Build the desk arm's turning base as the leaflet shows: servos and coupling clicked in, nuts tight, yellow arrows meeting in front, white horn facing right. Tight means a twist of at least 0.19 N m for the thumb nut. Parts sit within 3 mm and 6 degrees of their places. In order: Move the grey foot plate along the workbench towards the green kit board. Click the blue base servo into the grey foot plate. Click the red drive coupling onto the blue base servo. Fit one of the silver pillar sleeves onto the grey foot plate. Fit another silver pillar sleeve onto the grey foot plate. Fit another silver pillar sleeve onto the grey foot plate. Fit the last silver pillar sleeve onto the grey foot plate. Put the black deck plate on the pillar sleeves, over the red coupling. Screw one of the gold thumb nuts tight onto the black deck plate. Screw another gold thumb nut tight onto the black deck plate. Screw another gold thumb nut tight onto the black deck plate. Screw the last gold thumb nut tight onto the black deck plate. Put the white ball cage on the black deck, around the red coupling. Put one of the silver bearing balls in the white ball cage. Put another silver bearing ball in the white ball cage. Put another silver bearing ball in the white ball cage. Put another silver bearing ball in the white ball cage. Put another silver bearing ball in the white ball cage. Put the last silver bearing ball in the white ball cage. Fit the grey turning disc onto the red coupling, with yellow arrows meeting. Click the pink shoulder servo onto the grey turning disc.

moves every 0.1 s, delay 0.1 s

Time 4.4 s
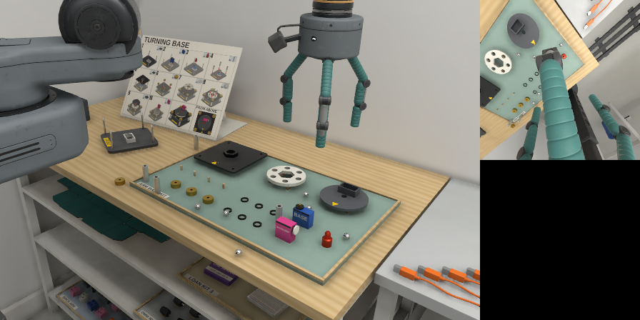C526 R537569433499600500576501436128e491461425

hold
R500502500
R500508500e500508500
R500517500e500517500
R500523500e500522500
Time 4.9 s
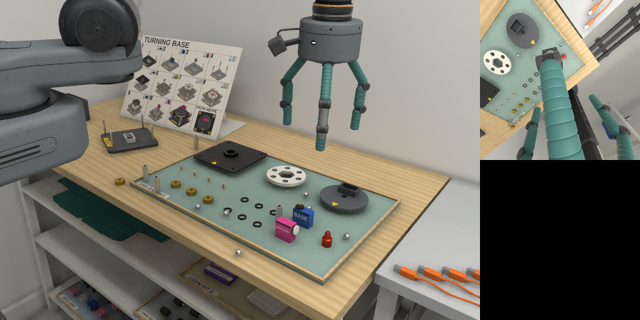C526 R537573433499600500576501436128e491465425

R500526500e502523500
R500525500e502522500
R500521500e500521500
R500519500e499520500
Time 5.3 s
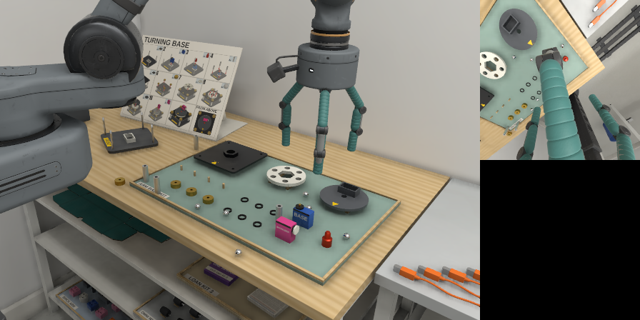C526 R537583433499600500576501435128e492475425

R500521500e500521500
R500521500e500521500
R500519500e499520500
R500513500e497518499
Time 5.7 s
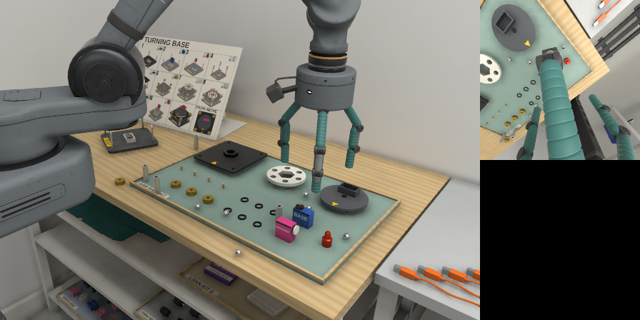C526 R537592433499600500576501435128e491484425

R500506500e497511499
hold
hold
hold
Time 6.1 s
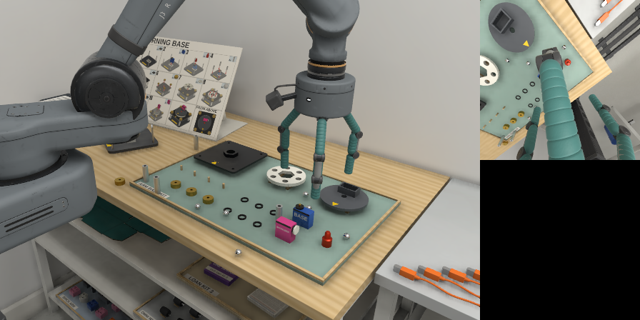C526 R537594433499600500576501436128e491486424

hold
R493496507500502500460
R485492515500503500460
R475493526500503500460
R466498535500503500460
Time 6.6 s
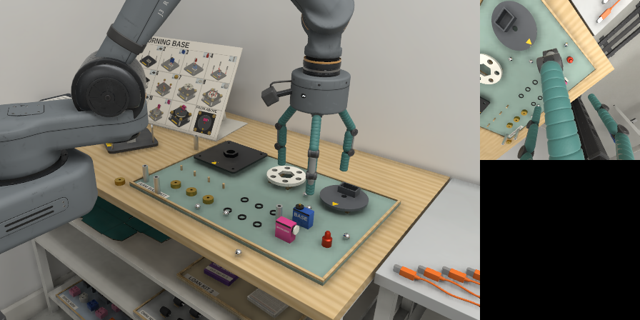C526 R533591437500600500574501433118e485484428

R462502539500504500460
R461503540500504500460
R461503540500503501460
R461503541500503501460
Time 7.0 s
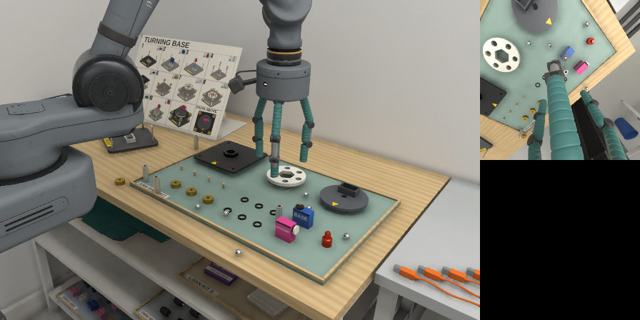C526 R517592454500600500571500429082e474481438

R461504540500503500468
R460504540500504500500
R460503540501504501500
R461503540501503501500
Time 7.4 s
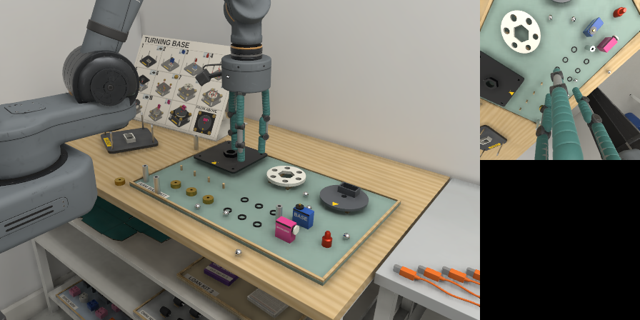C526 R500594471500600500567500425047e464480448

R461504540500503500500
R460504541500503500500
R460504541501503500500
R461504540501504501500
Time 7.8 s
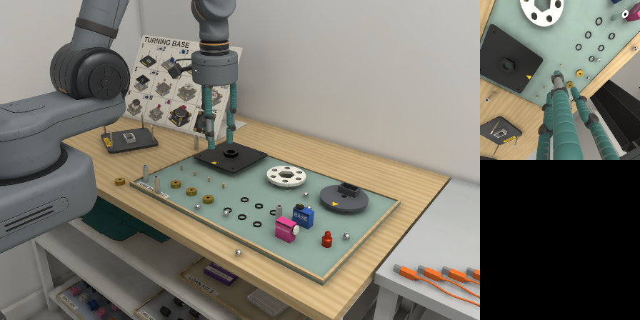C526 R483595489500600500563500422046e454480459

R461504539501504501500
R461503540501503500500
R460503540500503500500
R460504540500503500500
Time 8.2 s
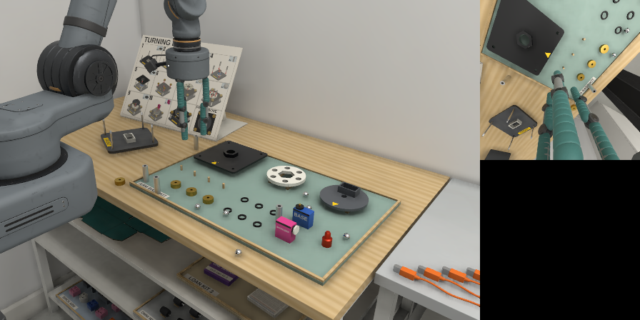C526 R466597506500600500558500419046e444483471

R461504540501503500500
R461504540501504500500
R461504540501504500500
R461504540501503500500
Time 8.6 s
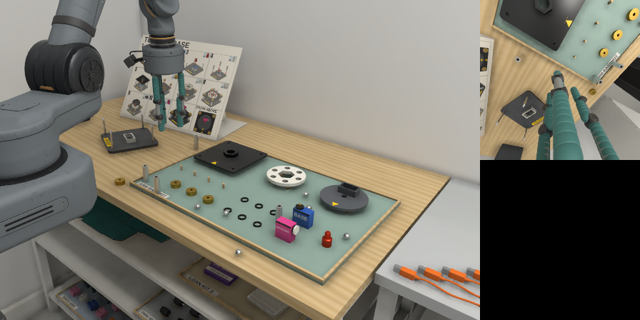C526 R449598523500600499554499416046e434488482

R461504539501503501500
R461504539501503501500
R461504540501503500500
R462504539501504500500
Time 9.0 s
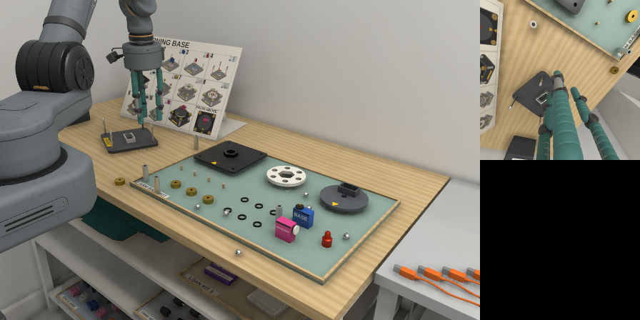C526 R432600540500600499549499413046e425496494

R465504535501504500500
R472505529501503500500
R481506521502502500500
R488507513502502500500
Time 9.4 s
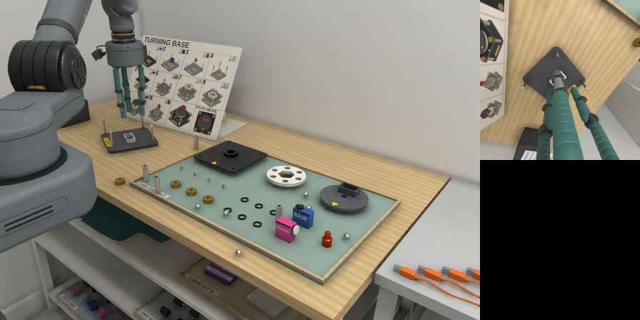C526 R418602554500600499545499411046e417505502

R495504506
hold
hold
hold
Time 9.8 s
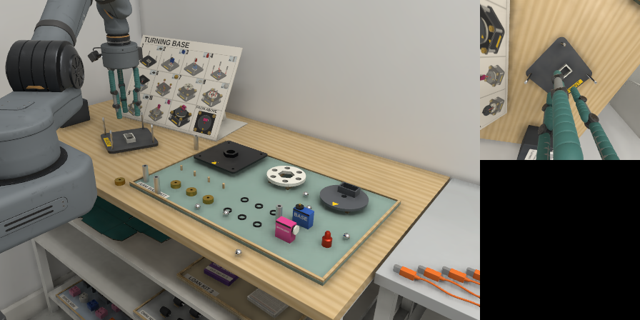C526 R416604556500600500544500410046e416506503

hold
R499506497
R498513494
R498521495
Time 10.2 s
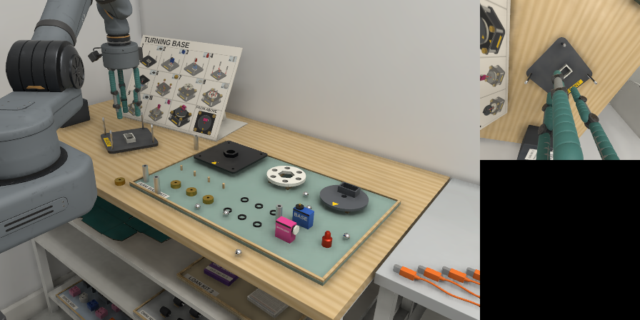C526 R416605555500600500544500410046e416506503

R499526498500499501500
R500529500
R500529500500500500500
R500522500
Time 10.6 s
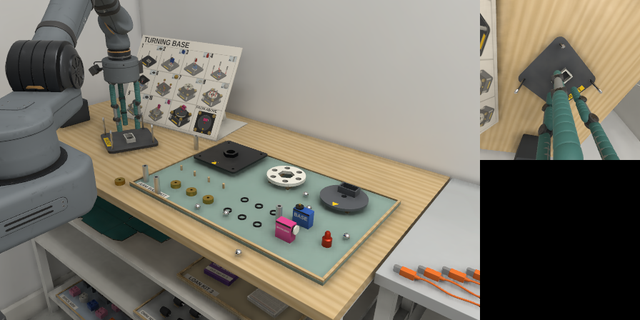C526 R416617554500600500544500410046e416512506

R499513500
R500506500
hold
hold
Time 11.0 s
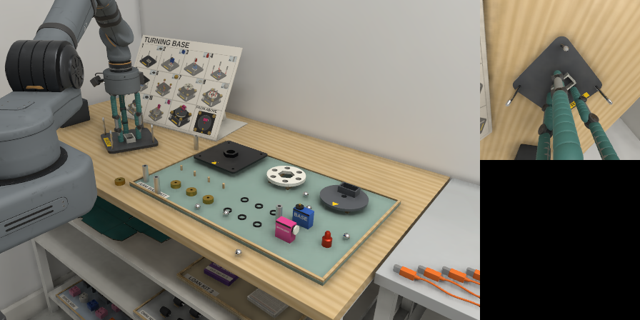C526 R416622554500600500544500410046e416514507

R500500500500500500460
R500500500500500500460
R500500500500500500460
R500500500500500500462
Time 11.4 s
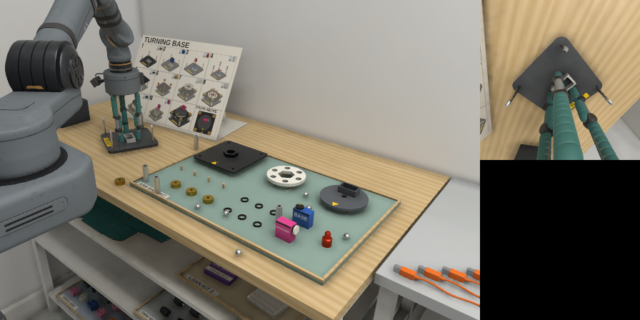C526 R416622554500600500544500410034e416514507

hold
hold
R500498500
R500491499
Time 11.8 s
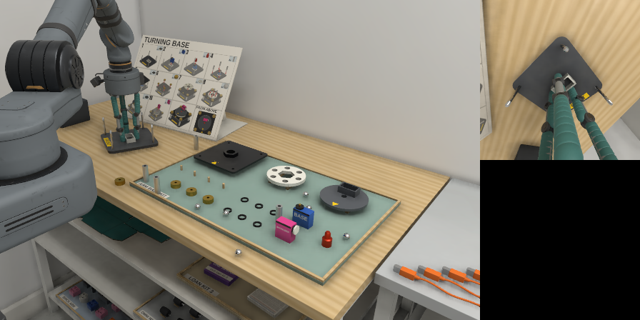C526 R416622554500600500544500410033e416514507

R502483495
R507474484
R512471471
R516473460
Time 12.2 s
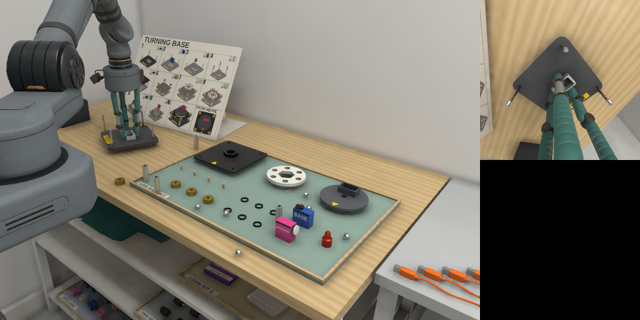C526 R418616550500600500544500410033e417505501

R518482456
R517493456
R515502460
R511510471
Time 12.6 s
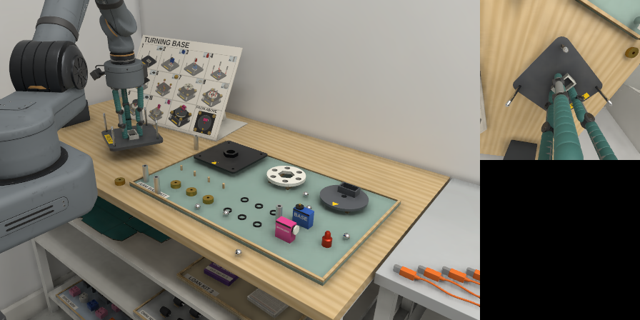C526 R425612532500600501544501410033e422494492

R506515483
R502514492
R500509497
R500503499
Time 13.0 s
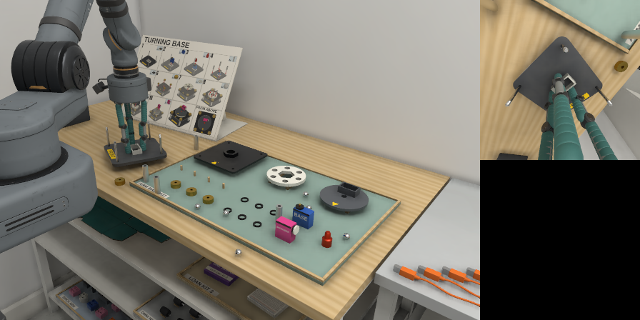C526 R428620525500600500544500410033e424497495

R500499500
R500497500
R500497499
hold
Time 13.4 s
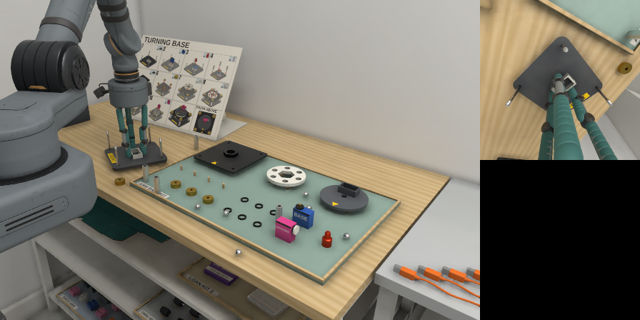C526 R428622526500600500544500410033e424498495

hold
hold
R499500499499500500510
hold
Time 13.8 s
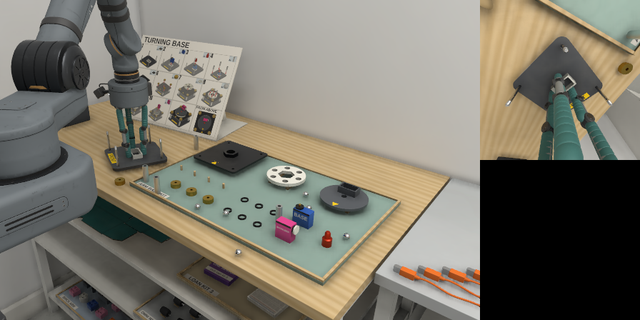C526 R428622526500600500544500410032e424498495

hold
hold
R501495500
R501484500500499500500
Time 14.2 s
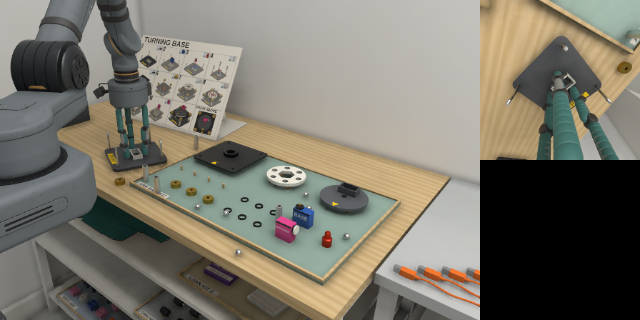C526 R427621525500600500544500410043e424497495

R502470498500498500500
R506458495500496500500
R517461487500496500495
R531474476499496500500
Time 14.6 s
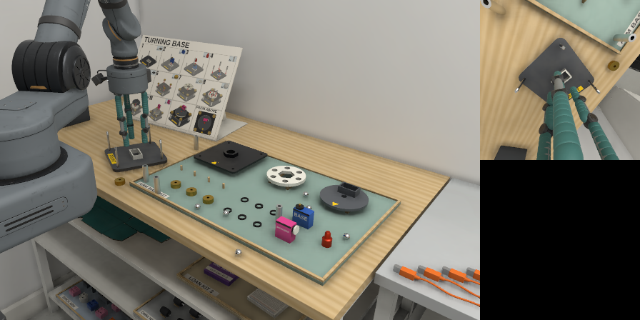C526 R429607524500600501548501412043e425488484

R541488469499496500500
R545497466499495500500
R545500465499496500500
R545501465499496500500
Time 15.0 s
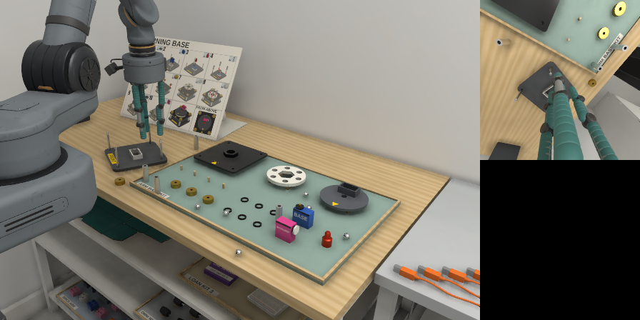C526 R446603511500600501553501415038e437483474

R545500465499496500500
R545500465499496500500
R545500466499496499500
R544501466499496499500
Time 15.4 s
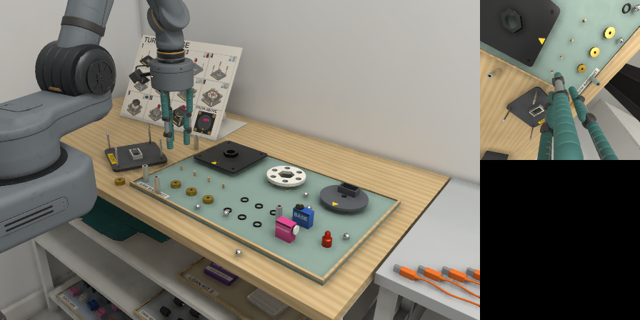C526 R466603496499600500558501419038e450482465

R545500466499495500500
R545500465499495500500
R545501465500496499500
R544501466500496499500
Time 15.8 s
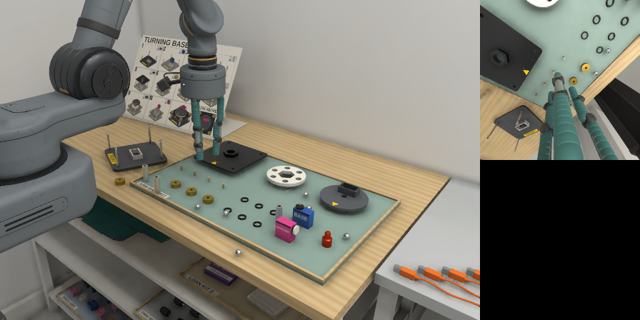C526 R485603481499600500564500423038e463482456

R545500466499496500500
R545500466499496500500
R545501465500496499500
R544501465500496499500
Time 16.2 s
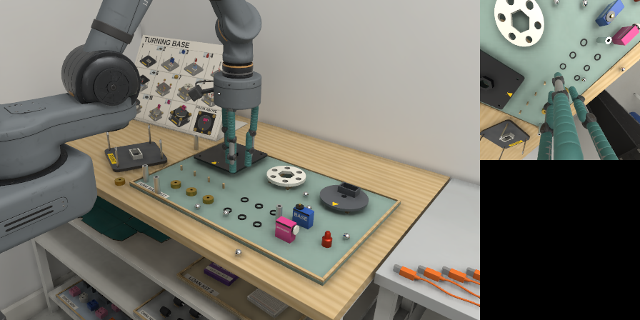C526 R504603467499600500569501427038e476484446

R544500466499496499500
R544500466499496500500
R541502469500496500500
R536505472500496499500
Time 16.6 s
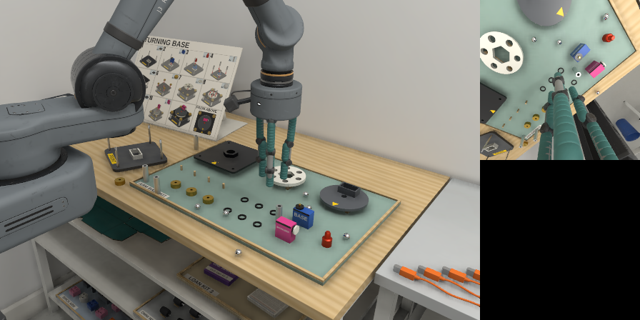C526 R523603452499600500573501432038e489487436

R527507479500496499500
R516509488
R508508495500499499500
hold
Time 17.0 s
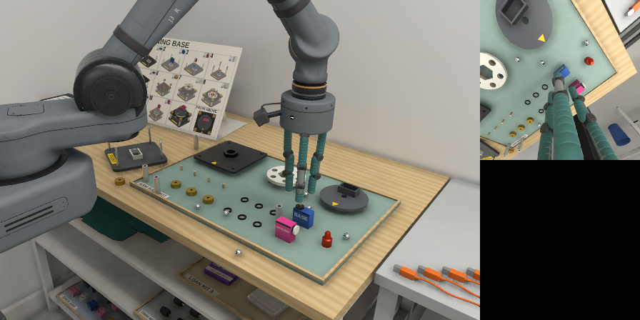C526 R533607444499600500576501435038e495491432

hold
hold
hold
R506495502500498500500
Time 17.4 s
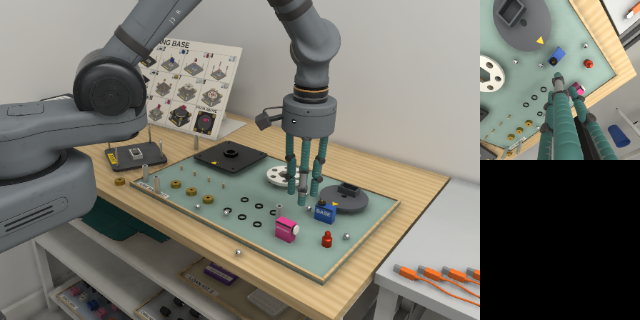C526 R533607444500600500576500435038e495491432

R514491505500495500500
R523495508500494500500
R528502509500495500500
R523507507500496500500
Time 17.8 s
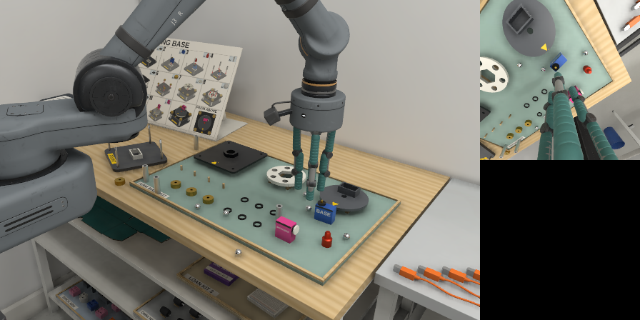C526 R540605446499600500580501441038e499495433

R513508504
R505505502500499499500
hold
hold
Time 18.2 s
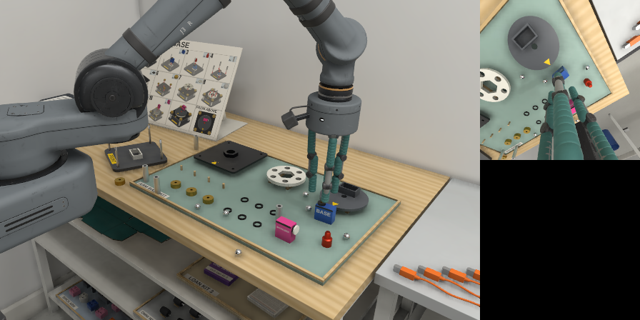C526 R545607448499600500582501443038e502498434

hold
R500505501
R501512503
R501520503
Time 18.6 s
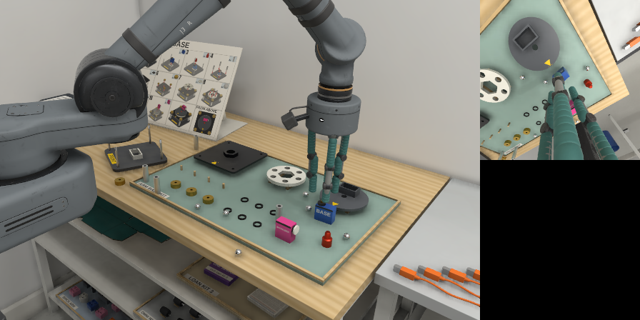C526 R545609449500600500582500443038e503499435

R500523501
R499520500
R500514500
R500508500
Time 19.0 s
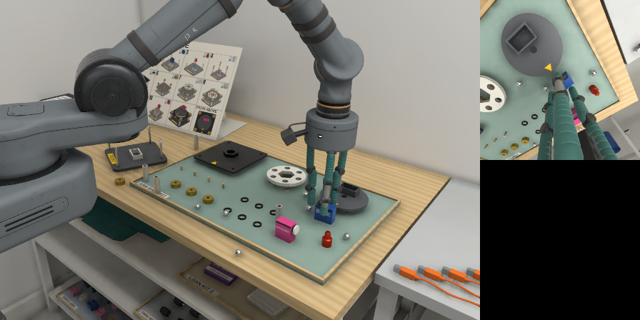C526 R546618449499600500582500443038e506504436

hold
hold
R499499500500500500462
hold
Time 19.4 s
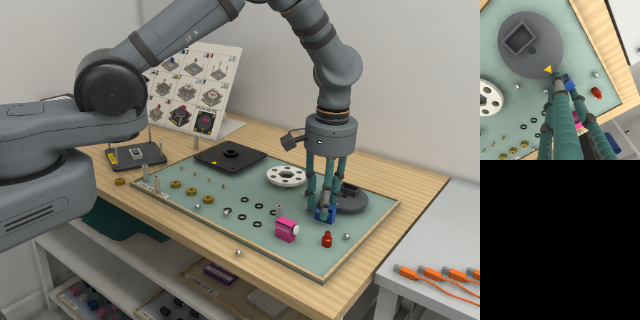C526 R546619449500600500582500443038e506504436

R500500500
hold
hold
hold
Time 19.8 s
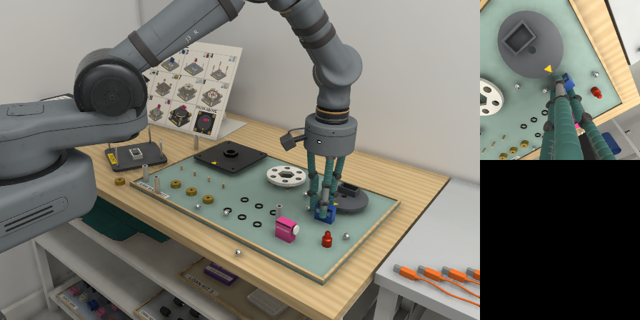C526 R546619449500600500582500443024e506504436

hold
hold
R500489500500501499500
R498477502500503499500
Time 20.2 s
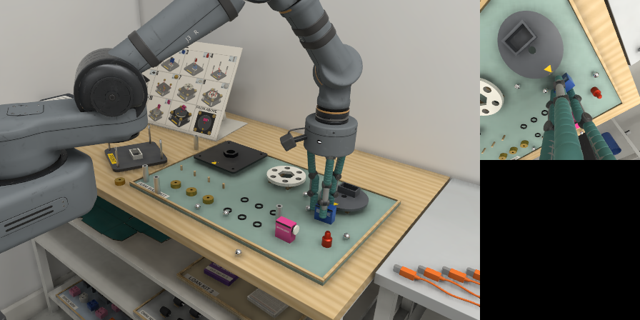C526 R546618449500600500582500443024e506503436

R488469508500504500500
R476468516500505501500
R465477524500505501500
R457488529500505501500
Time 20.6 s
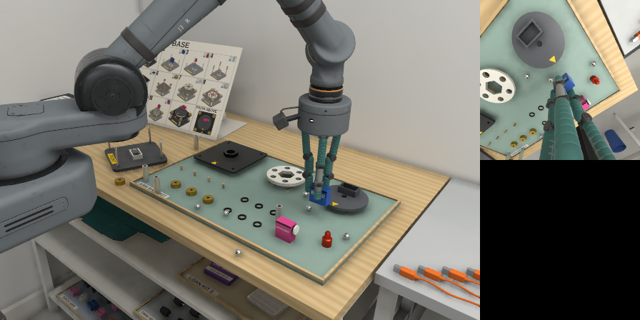C526 R539606454501600500578500438024e495493438

R453495530499505501500
R453497530500505501500
R453497530500504500500
R454497530500504500500
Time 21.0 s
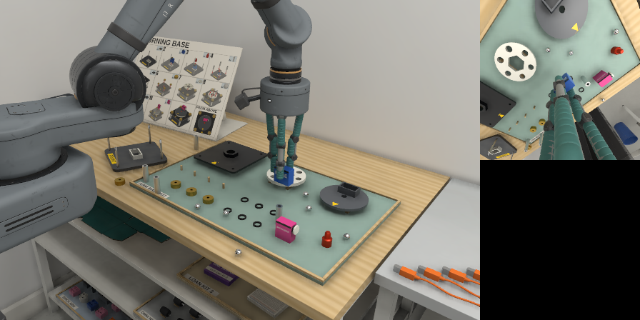C526 R519604466501600500573500432024e482487447

R453497531500505501500
R453497531500505501500
R453497531500505501500
R453497531500505501500
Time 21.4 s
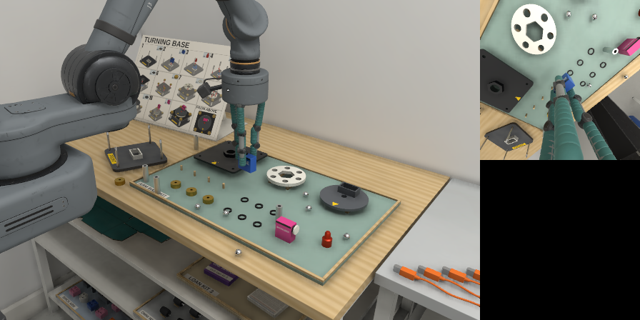C526 R499602479501600500568499427024e468484456

R453497530500505501500
R453497530501504501500
R453497530501504500500
R453497531500505500500
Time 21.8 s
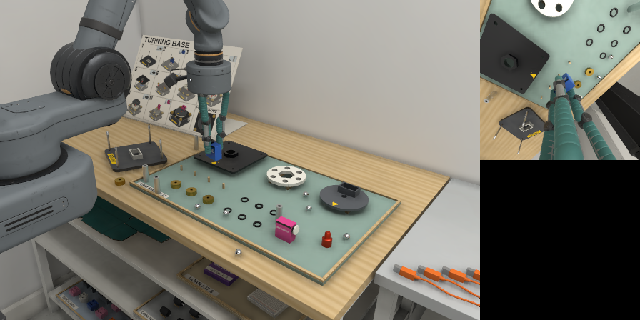C526 R479601493500600500563500422024e455482464

R453497530500505501500
R454498530500505501500
R454497530501505500500
R453497530501504500500
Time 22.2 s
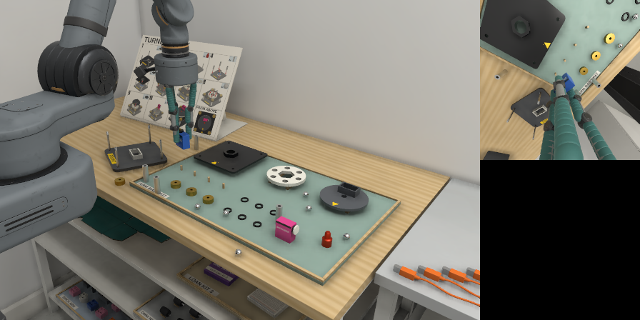C526 R459600505500600499557499418024e441483471

R453497531501504500500
R454498530500505501500
R454503530500505501500
R457509528501504501500
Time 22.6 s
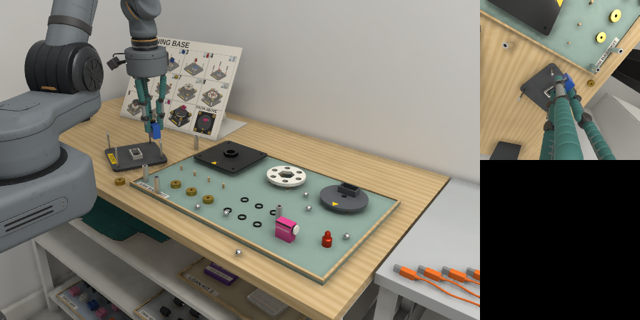C526 R439599519500600499551499414024e429485480

R469520520501504500500
R483527511501504500500
R495525504501504501500
R500517500
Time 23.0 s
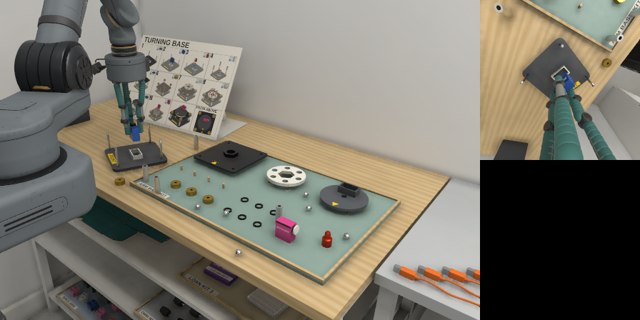C526 R427608526500600499545499411024e423491489

R501509499501501500500
R501503500
hold
hold
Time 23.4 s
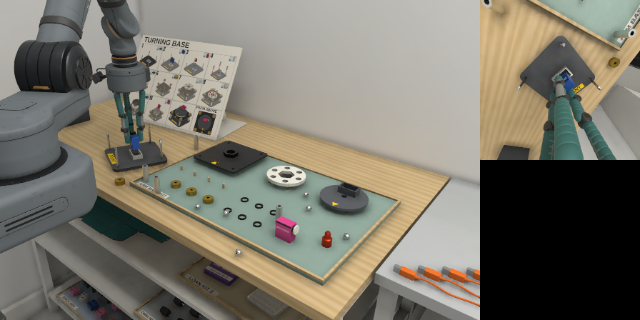C526 R427612526500600500544500410024e424492490

R501503499
R501506499
R501507499499500500500
R501506499
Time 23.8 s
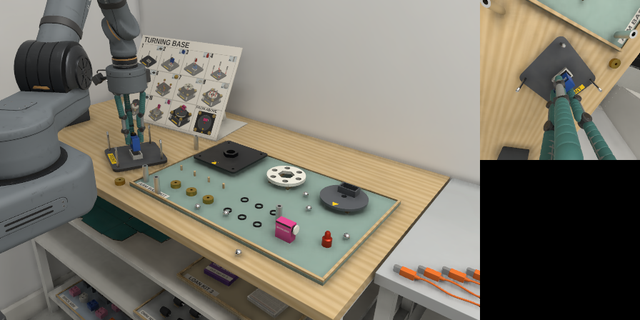C526 R427613526500600500544500410024e424493491

R500504500
R500503500
R500503500
R500504500
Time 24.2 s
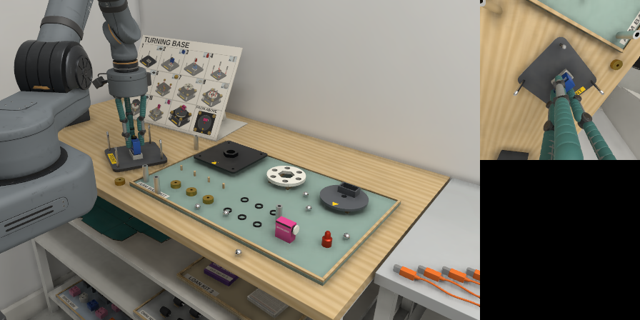C526 R428615526500600499544499410024e424494492

R500507499
R500508500
R500505500
hold
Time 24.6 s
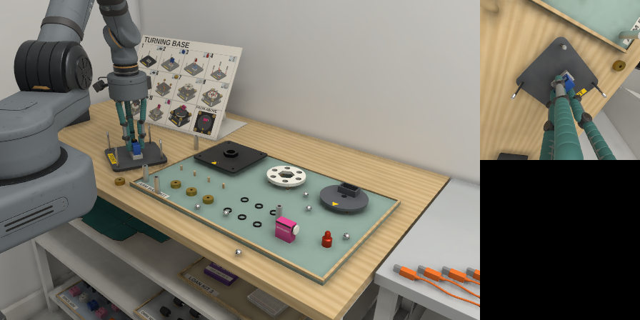C526 R428618526500600499544499410024e424496494

hold
R500503500
R500505500
R500507500
